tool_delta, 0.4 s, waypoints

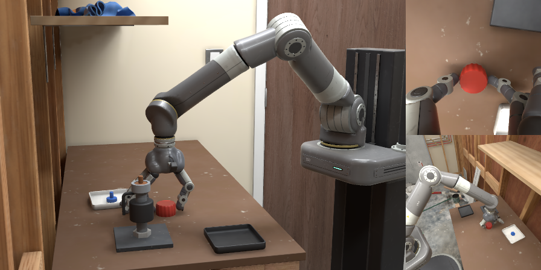R -108 520 1477, 0 100 0, -96 0 -27, 59, tips 0 -42 176, 30 118 162, 0 40 178, -30 118 162. Base. Camera 547, 0 21 98, 100 0 0

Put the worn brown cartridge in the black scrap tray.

R502501470499501501501t500503500i500506495m500497500r500506495 B500500500
